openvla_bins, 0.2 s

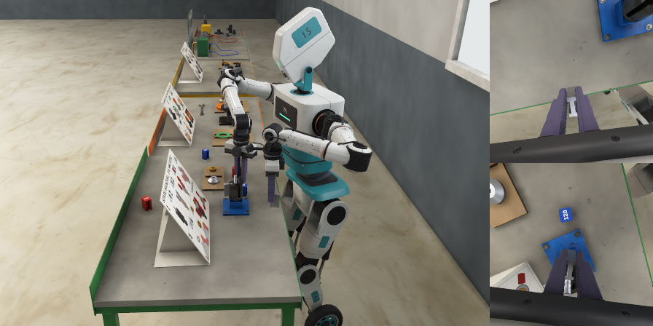R -17 69 1899, -1 90 43, 88 21 -43, 16. L 98 128 1700, 0 90 43, 4 -43 90, 16. Base. Camera 989, 0 -90 -43

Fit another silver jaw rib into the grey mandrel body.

128 132 130 128 128 128 0 128 128 128 128 128 128 0 128 128 128
